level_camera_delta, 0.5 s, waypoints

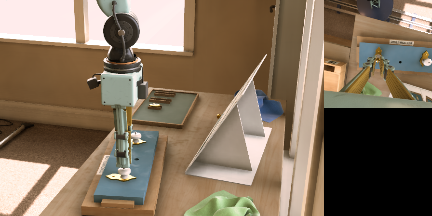R -93 593 1154, 0 100 0, 15 0 99, 13. Base. Camera 705, 0 37 93, 100 -1 0

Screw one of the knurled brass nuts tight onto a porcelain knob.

R500506500500500500487 B500500500
